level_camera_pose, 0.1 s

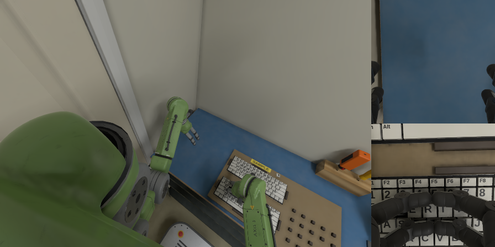R 263 769 207, 13 97 19, 81 1 -59, 0, tips 18 -8 129, 18 6 129, -18 7 127, -18 -7 127. L -4 653 487, 12 98 17, 81 0 -58, 126, tips 18 74 147, 18 -74 147, -18 -74 147, -18 74 147. Base. Camera 787, 0 75 66, 100 0 0
R566692302513597519581501441000t500500500i500500500m500500500r500500500 L499663372512598517581500442126t500500500i500500500m500500500r500500500 B500500500

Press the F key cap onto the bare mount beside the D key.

R566694301513597519581501441003t500499502i500503502m500505506r500495506
